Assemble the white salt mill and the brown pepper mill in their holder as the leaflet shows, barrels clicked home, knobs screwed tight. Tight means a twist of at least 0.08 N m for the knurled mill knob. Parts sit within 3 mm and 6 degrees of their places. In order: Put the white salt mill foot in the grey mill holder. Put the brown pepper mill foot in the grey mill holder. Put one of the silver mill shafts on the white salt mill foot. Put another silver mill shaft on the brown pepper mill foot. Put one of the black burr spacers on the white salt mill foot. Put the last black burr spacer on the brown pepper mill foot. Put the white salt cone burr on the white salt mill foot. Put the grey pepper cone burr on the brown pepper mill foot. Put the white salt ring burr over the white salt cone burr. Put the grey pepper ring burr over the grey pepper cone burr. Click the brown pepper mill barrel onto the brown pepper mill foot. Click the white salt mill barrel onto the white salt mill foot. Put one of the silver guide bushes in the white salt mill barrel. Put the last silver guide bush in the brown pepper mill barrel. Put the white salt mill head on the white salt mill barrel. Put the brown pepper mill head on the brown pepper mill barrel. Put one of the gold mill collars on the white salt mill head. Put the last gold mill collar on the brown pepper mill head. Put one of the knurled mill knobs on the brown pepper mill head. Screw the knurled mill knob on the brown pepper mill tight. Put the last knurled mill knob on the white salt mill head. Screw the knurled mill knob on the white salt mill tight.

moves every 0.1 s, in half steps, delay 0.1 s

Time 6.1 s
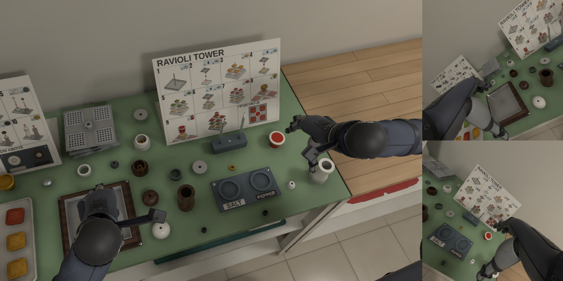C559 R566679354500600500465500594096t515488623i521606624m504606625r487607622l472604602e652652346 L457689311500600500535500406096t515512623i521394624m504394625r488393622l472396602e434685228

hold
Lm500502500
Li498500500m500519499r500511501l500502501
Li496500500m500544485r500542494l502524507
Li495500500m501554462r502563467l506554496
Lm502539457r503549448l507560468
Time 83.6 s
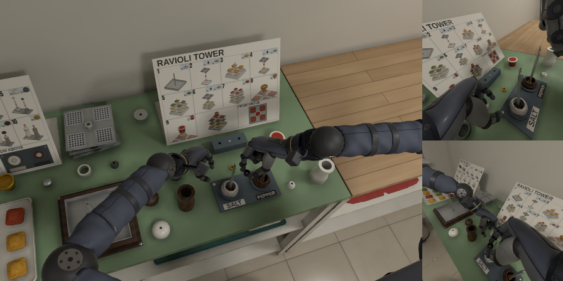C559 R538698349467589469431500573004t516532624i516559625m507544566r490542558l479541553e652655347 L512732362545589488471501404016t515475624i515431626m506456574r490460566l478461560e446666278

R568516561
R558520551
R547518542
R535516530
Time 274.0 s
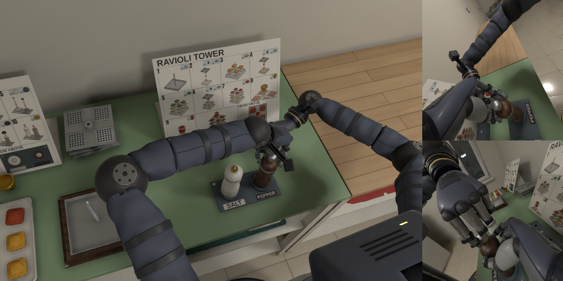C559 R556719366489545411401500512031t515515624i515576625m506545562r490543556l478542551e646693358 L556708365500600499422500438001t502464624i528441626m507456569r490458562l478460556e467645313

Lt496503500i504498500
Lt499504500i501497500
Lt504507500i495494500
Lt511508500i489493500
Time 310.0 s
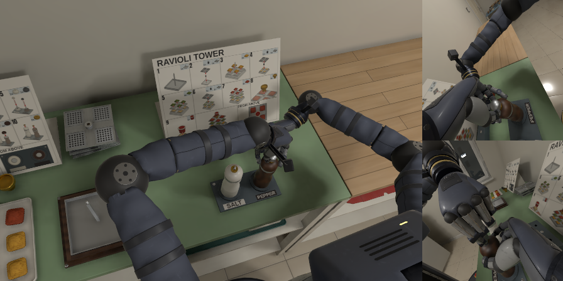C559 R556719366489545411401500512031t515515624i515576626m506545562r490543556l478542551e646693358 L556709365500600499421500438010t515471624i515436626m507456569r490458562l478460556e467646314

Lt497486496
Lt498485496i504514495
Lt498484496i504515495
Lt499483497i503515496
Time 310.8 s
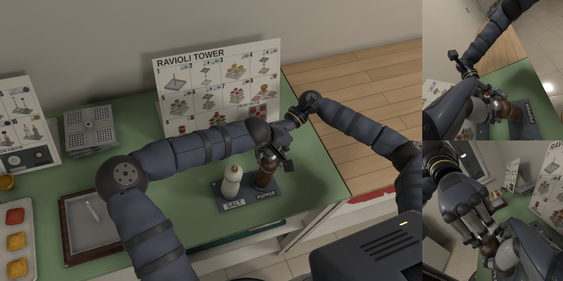C559 R556719366489545411401500512030t515515624i515576626m506545562r490543556l478542551e646693358 L556709365500600499421500438003t503466625i526440626m507456569r490458562l478460556e467646314

Lt496501500i505499500
Lt496502500i504498500
Lt500505500i499495500
Lt508507500i493493500
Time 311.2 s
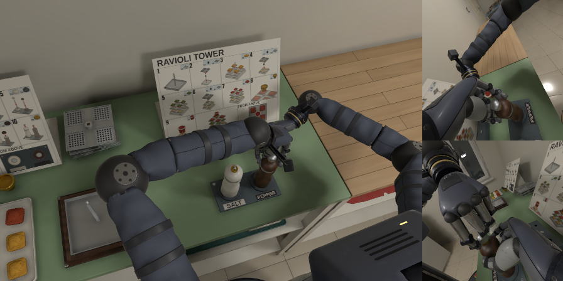C559 R556719366489545411401500512030t515515624i515576626m506545562r490543556l478542551e646693358 L556709365500600499422500438004t498467625i531439626m507456569r490458562l478460556e467646314

Lt513508500i487493500
Lt513506499i487495499
Lt509499499i492502499
Lt505491498i498509498
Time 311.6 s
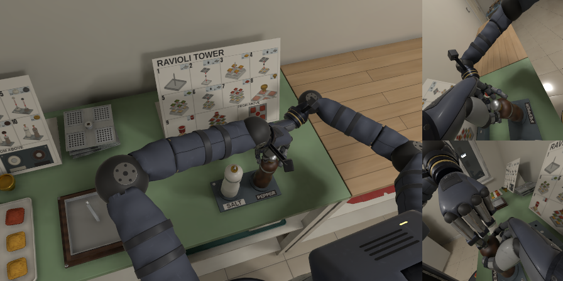C559 R556719366489545411401500512030t515515624i515576626m506545562r490543556l478542551e646693358 L556709365500600499421500438016t513475624i517432625m507456569r490458562l478460556e467646314

Lt502485497i501515497
Lt498486497i502514497
Li502514497
Lt498486497i503514496
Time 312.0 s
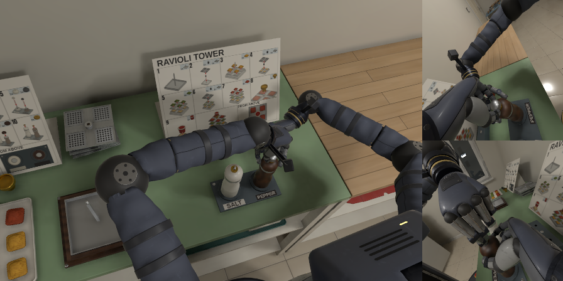C559 R556719366489545411401500512030t515515624i515576626m506545562r490543556l478542551e646693358 L556709365500600499421500438010t514471624i516436625m507456569r490458562l478460556e467646314

Lt498486497i503514496
Lt498485497i504514496
Lt498484497i504515496
Lt499483497
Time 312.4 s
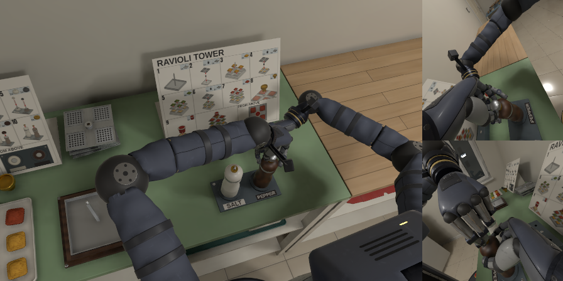C559 R556719366489545411401500512030t515515624i515576626m506545562r490543556l478542551e646693358 L556709365500600499421500438008t509470624i520437626m507456569r490458562l478460556e467646314

Lt501483497i501516495
Lt503483497
Lt497497500i503503500
Lt497500500i504500500
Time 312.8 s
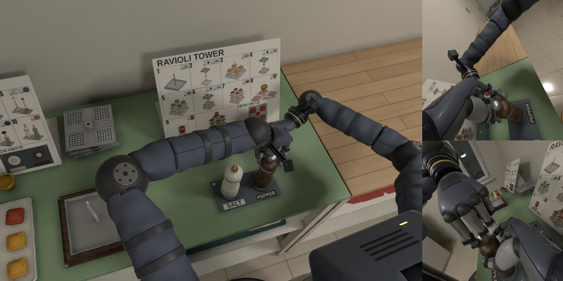C559 R556719366489545411401500512030t515515624i515576626m506545562r490543556l478542551e646693358 L556709365500600499422500438002t502465624i527441626m507456569r490458562l478460556e467646314

Lt496502500i505498500
L500502500t499503500i502497500
Lt505507500i496494500
Rt500518497 Lt512508500i489493500
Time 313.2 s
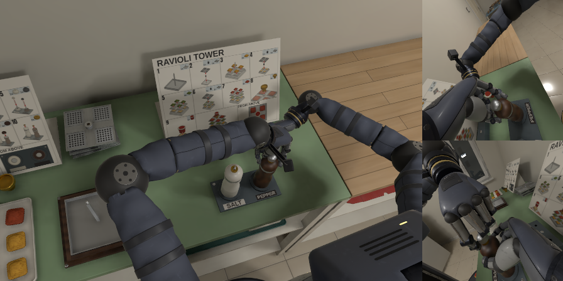C559 R556719366489545411401500512030t515515624i515576626m506545562r490543556l478542551e646693358 L556709365500600499422500438006t499468624i531438626m507456569r490458562l478460556e467646314

Lt514507500i486494500
Lt510502499i489499499
Lt505494499i495506499
Lt503487497i500513497
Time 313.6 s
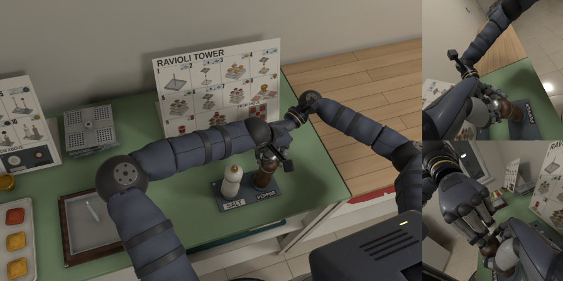C559 R556719366489545411401500512030t515515624i515576626m506545562r490543556l478542551e646693358 L556709365500600499421500438015t514474624i516433625m507456569r490458562l478460556e467646314

Lt502485497i502515497
Lt498486497
Li503514496
Lt498486497i504514496
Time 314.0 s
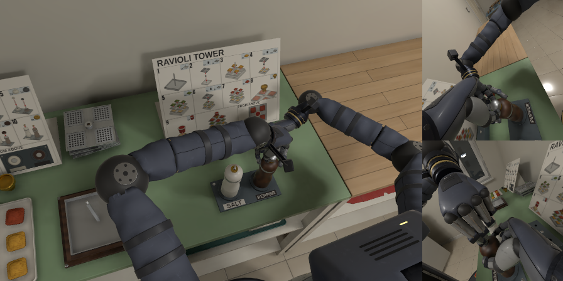C559 R556719366489545411401500512030t515515624i515576626m506545562r490543556l478542551e646693358 L556709365500600499421500438010t513471624i516436626m507456569r490458562l478460556e467646314

Lt498485497
Lt498484497i503515496
Lt499484497i503515496
Lt500483497i502516496
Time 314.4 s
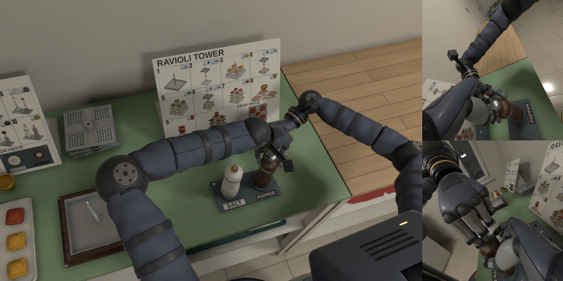C559 R556719366489545411401500512030t515515624i515576626m506545562r490543556l478542551e646693358 L556709365500600499421500438007t507469625i521437626m507456569r490458562l478460556e467646314

Lt502483497i501516495
hold
Lt498499500i503501499
Lt496503500i504498500
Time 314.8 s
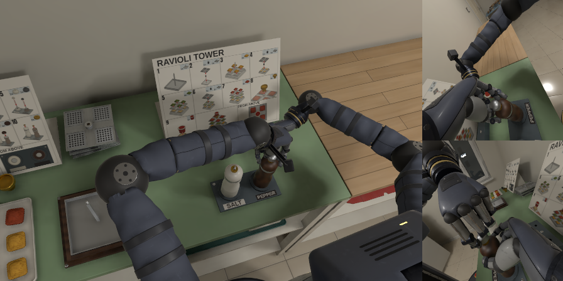C559 R556719366489545411401500512030t515515624i515576626m506545562r490543556l478542551e646693358 L556709365500600499421500438000t502463624i528442626m507456569r490458562l478460556e467646314

Lt497504500i503496500
Lt502506500i498494500
Lt509508500i491493500
Lt514508500i487493500
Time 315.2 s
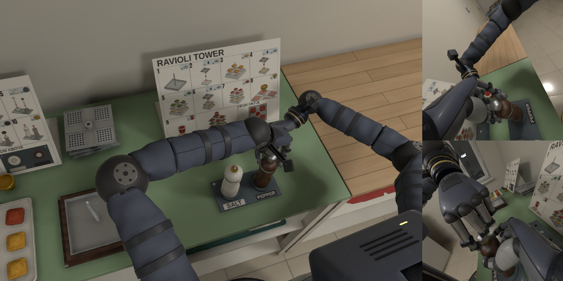C559 R556719366489545411401500512030t515515624i515576626m506545562r490543556l478542551e646693358 L556709365500600499422500438008t501469624i529436625m507456569r490458562l478460556e467646314

Lt512504500i488497500
Lt507498499i493503499
Lt503490498i498511498
Lt502485497i501515497
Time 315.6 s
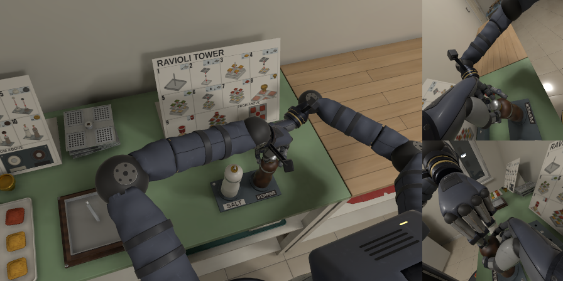C559 R556719366489545411401500512030t515515624i515576626m506545562r490543556l478542551e646693358 L556709365500600499421500438013t514473624i515434625m507456569r490458562l478460556e467646314

Lt499486497i502514497
Lt498487497
Lt498486497i504514496
Lt498485497i504514496
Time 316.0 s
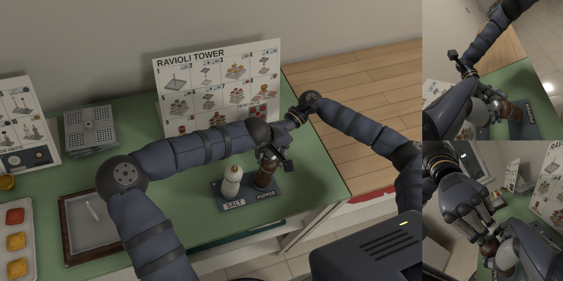C559 R556719366489545411401500512030t515515624i515576626m506545562r490543556l478542551e646693358 L556709365500600499421500438010t513471624i516436625m507456569r490458562l478460556e467646314

Lt498485497i504515496
Lt499484497i503515496
Lt500483497i502515495
Li501515495
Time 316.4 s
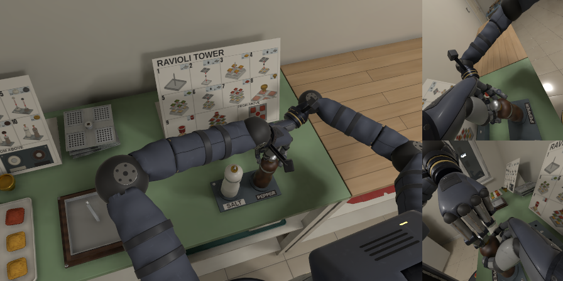C559 R556719366489545411401500512030t515515624i515576626m506545562r490543556l478542551e646693358 L556709365500600499421500438006t506468624i523438626m507456569r490458562l478460556e467646314

Lt503484497i500515495
Lt497498500i503503500
Lt496501500i504499500
Lt496503500i503498500
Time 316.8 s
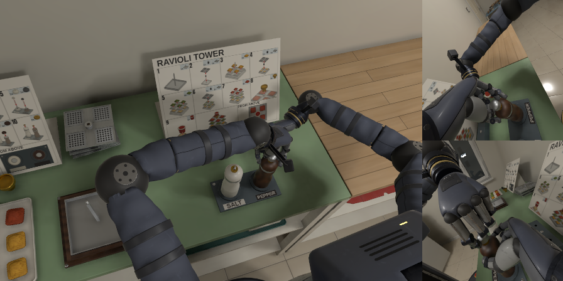C559 R556719366489545411401500512030t515515624i515576626m506545562r490543556l478542551e646693358 L556709365500600499422500438002t501465624i528441626m507456569r490458562l478460556e467646314

Lt500504500i500496500
Lt506507500i494493500
Lt513508500i489493500
Lt514506500i487495500
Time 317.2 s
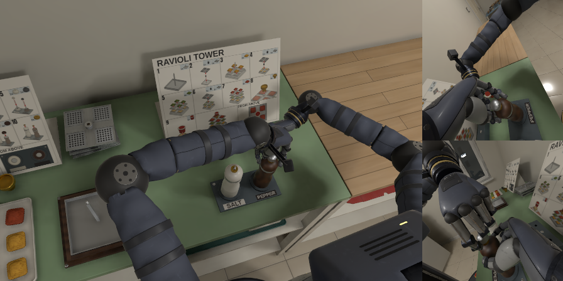C559 R556719366489545411401500512030t515515624i515576626m506545562r490543556l478542551e646693358 L556709365500600499422500438010t503471624i526435626m507456569r490458562l478460556e467646314

Lt510501500i491500500
Lt505493499i497508499
Lt502486497i500514497
Lt501485497i501515497
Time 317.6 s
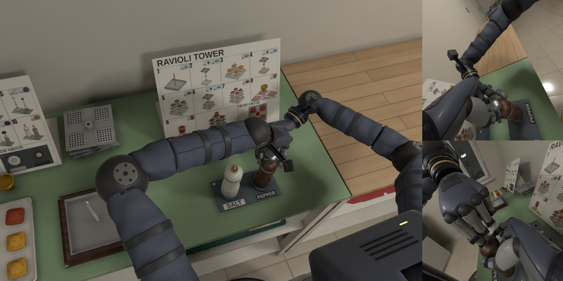C559 R556719366489545411401500512030t515515624i515576626m506545562r490543556l478542551e646693358 L556709365500600499421500438011t515472624i516435625m507456569r490458562l478460556e467646314

Lt498486497i502514496
Lt497486497i503514496
Li504514495
Lt497485496i504514495
